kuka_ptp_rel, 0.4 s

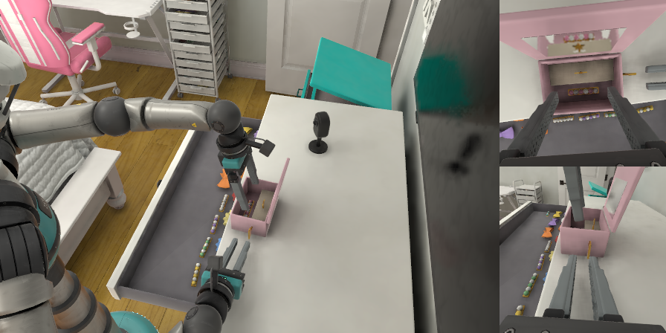R joints -21 45 23 118 -82 47 -48, 409 -256 126, 74 60 -30, 63 -78 0, 18. L joints 88 -15 -68 43 -109 90 4, 498 -167 168, 14 -18 -97, -78 -62 0, 74. Torso joints 332. Camera 156 -672 891, 39 57 -72, 82 -57 -1

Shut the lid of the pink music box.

R: PTP_REL {A1 0.05, A2 0.00, A3 -0.01, A4 -0.10, A5 0.07, A6 0.04, A7 -0.07}
L: PTP_REL {A1 5.56, A2 2.77, A3 4.78, A4 5.00, A5 0.82, A6 -4.75, A7 2.50}
